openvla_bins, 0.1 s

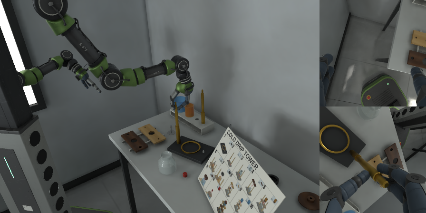R 90 1 1459, -32 86 40, -93 -22 -29, 11, tips 0 -14 146, 12 15 147, -12 13 147. L -408 -113 1715, 43 66 61, 63 26 -73, 126, tips 0 75 145, 12 -74 147, -12 -74 147. Base. Camera 1690, -10 -87 -48

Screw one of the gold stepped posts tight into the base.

128 128 128 128 128 128 18 128 128 128 128 130 128 128 127 128 128 128 128 128 128 128 255 128 128 128 128 128 128 128 128 128 128 128 128
